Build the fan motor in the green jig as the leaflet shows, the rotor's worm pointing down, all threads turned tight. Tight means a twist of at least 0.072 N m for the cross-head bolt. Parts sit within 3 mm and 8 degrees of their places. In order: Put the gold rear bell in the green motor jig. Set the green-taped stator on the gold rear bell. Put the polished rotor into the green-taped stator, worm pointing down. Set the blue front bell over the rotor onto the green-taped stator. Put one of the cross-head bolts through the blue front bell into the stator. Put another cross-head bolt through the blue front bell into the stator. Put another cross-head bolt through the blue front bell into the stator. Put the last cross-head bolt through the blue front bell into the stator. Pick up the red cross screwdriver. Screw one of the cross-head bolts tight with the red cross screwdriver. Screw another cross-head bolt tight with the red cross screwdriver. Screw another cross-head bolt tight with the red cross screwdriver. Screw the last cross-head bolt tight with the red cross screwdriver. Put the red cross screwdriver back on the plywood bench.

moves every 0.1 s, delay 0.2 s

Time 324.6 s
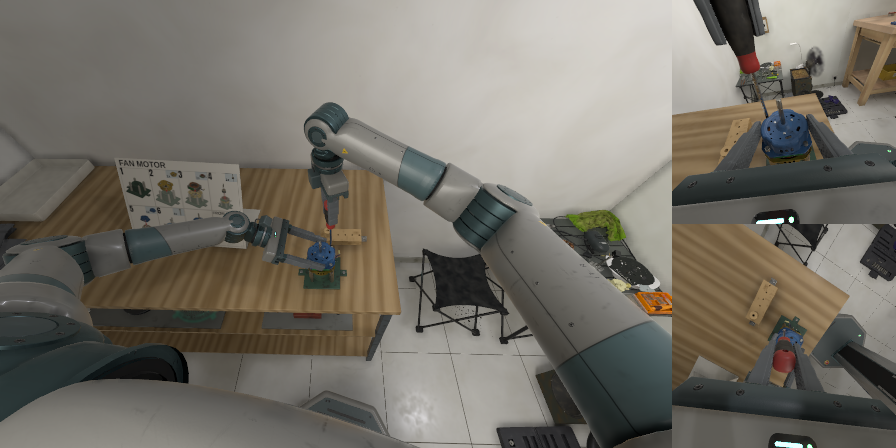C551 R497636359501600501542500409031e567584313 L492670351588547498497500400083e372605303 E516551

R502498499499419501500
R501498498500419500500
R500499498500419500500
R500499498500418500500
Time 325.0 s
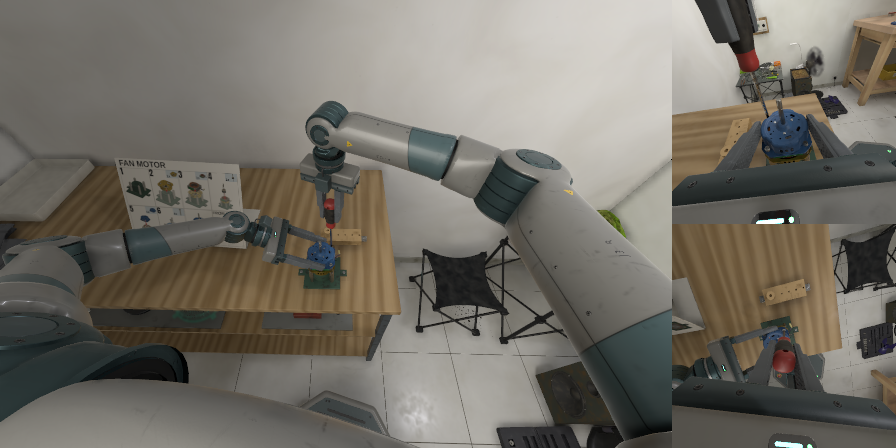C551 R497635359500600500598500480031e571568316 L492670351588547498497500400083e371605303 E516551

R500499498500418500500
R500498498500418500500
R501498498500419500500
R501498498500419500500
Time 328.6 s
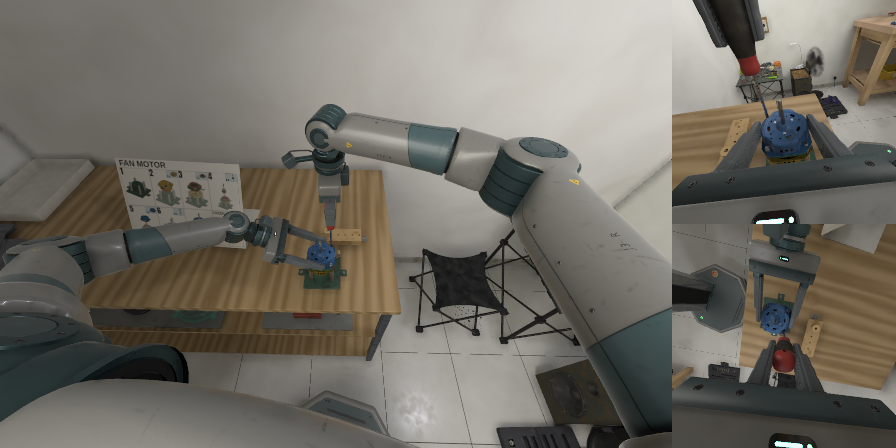C551 R497637359500600500501500600031e571565317 L492670351588547498497500400083e372605303 E516551

R501501498500528500500
R501501498499527500500
R501501498499527500500
R501501498499528500500
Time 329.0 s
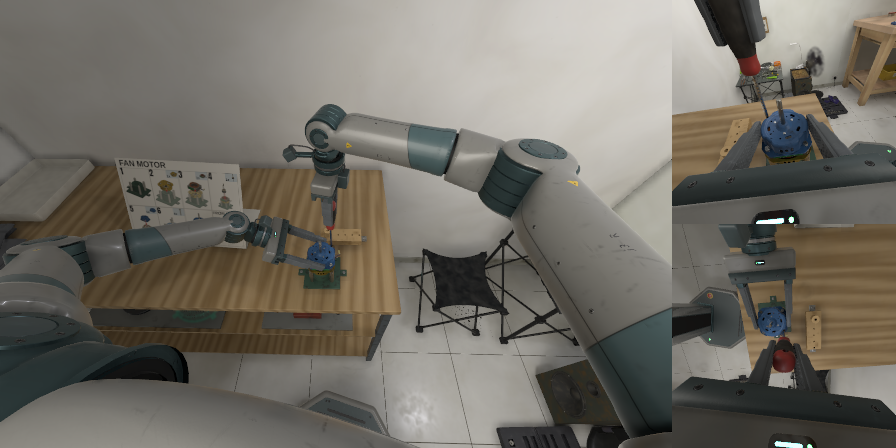C551 R497637359500600501532499595031e571566317 L492670351588547498497500400083e372605303 E516551

R501501498500540500500
R501501498500555500500
R501501499500569501500
R502501499500576501500
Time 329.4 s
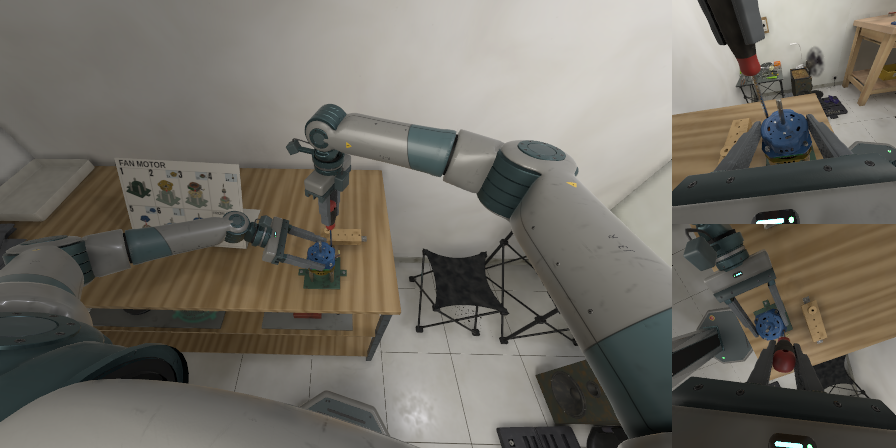C551 R497637359500600501558499582031e571566317 L492670351588547498497500400083e371605303 E516551

R502502499500580501500
R502502498500581501500
R501502498500581500500
R501502498500581500500
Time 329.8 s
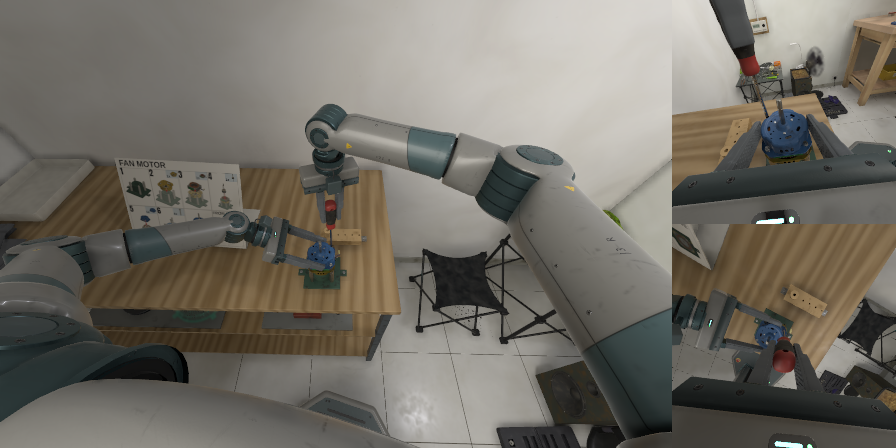C551 R497637359500600501600500509031e571568316 L492670351588547498497500400083e371605303 E516551

R501502498499581500500
R502502498500580501500e497515498
R502502498500563501500
R501501498500540501500
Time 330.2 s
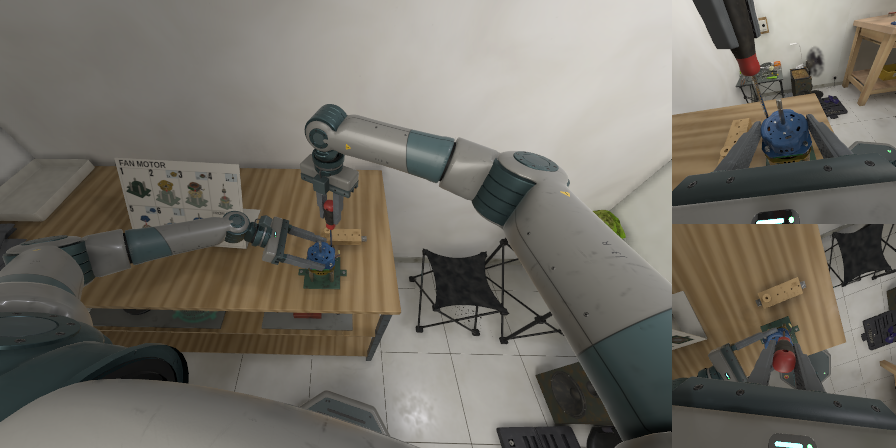C551 R497637359501600500580500440031e570570316 L492670351588547498497500400083e371605303 E516551

hold
hold
hold
hold
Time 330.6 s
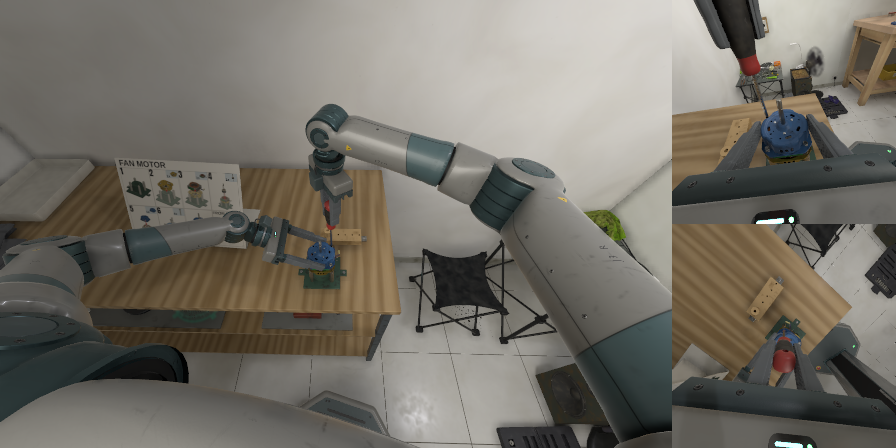C551 R497637359500600500548500412031e570573316 L492670351588547498497500400083e371605303 E516551

R501501498500524501500
R501501498500544501500
R501501498500544501500
R501501498500531501500
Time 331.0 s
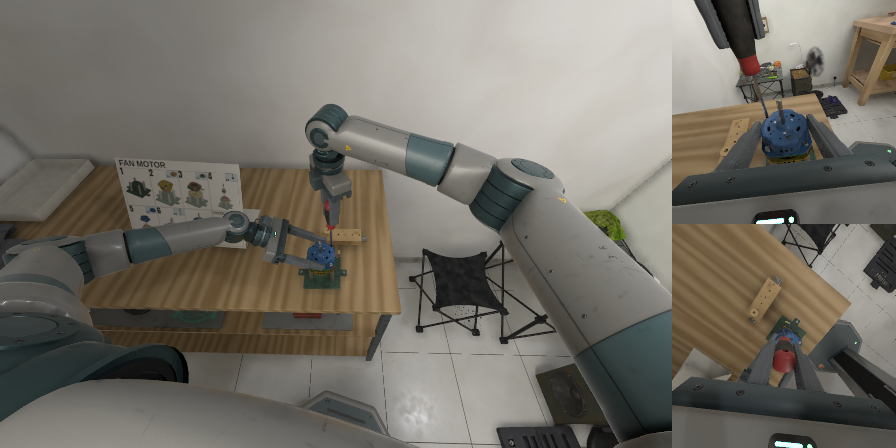C551 R497637359501600500539500408031e570573315 L492670351588547498497500400083e371605303 E516551

hold
hold
hold
hold
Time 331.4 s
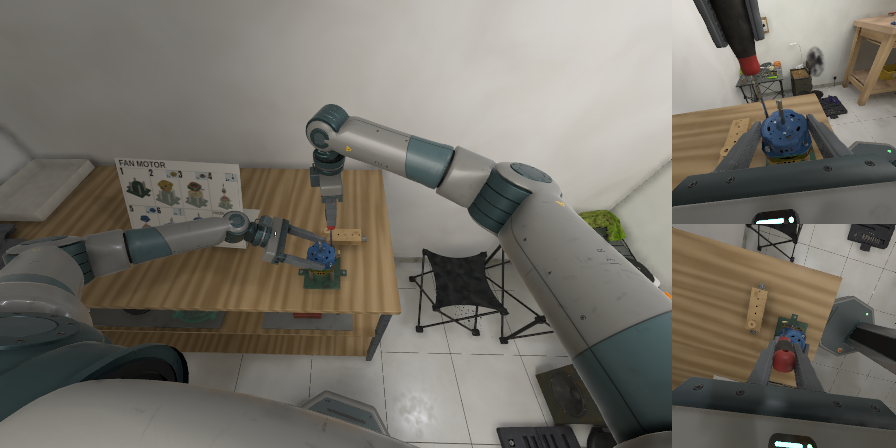C551 R497637359500600500507500400031e570575315 L492670351588547498497500400083e371605303 E516551

R501498498499502500500
R501495498499499500500
R500494499500480500500e499486503
R500494499500456500500e500479504
R500495499500436500500
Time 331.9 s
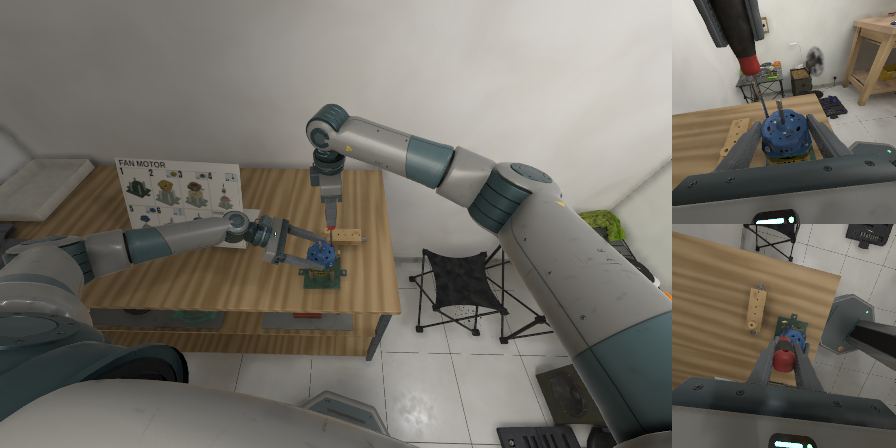C551 R497637359500600500506500400031e570575315 L492670351588547498497500400083e371605303 E516551

R501497499500425500500
R501498499500421500500
R501499499500419500500
R501499498500419500500
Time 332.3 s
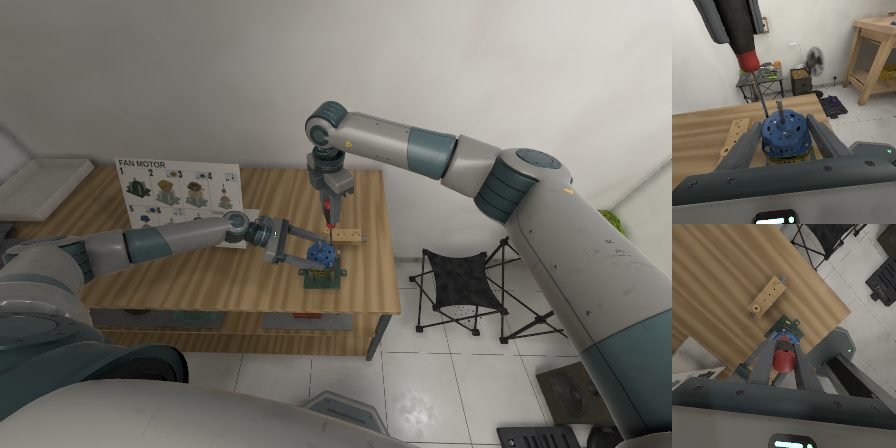C551 R497635359500600500563500423031e571569316 L492670351588547498497500400083e371605303 E516551

R500499498500418500500
R500499498500418501500
R500498498500418500500
R500498498500419500500
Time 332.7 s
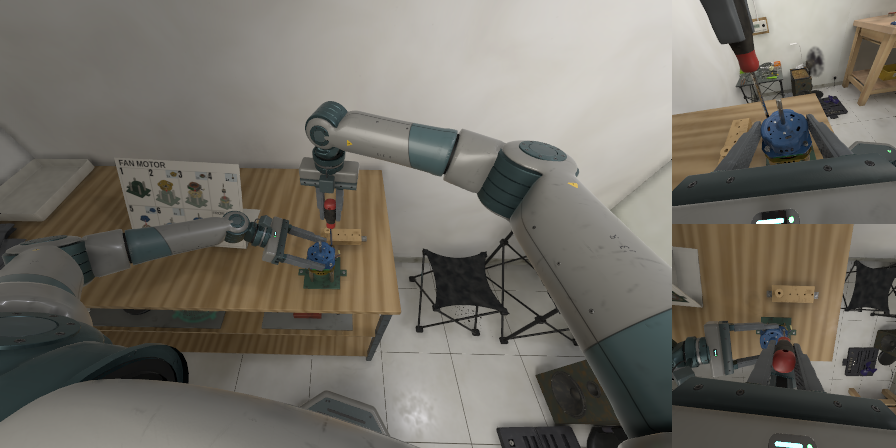C551 R497636359500600500600500496031e571566316 L492670351588547498497500400083e371605303 E516551

R500498498500419500500
R500499497500419500500
R501499498500418500500
R501499498500418500500
